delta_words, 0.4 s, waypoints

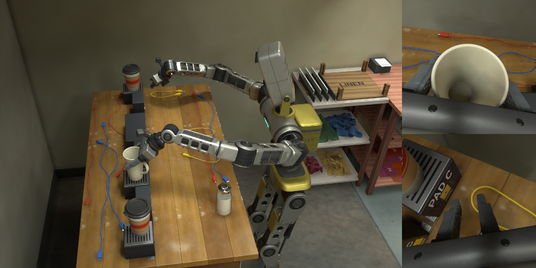R -248 1229 2006, -47 77 44, 69 0 72, 24. L -281 1140 1302, -79 62 1, 0 0 100, 79. Base. Camera 2411, 0 61 79, 100 0 0

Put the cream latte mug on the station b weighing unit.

R right 0 L down 1 tipaway 0 open 30
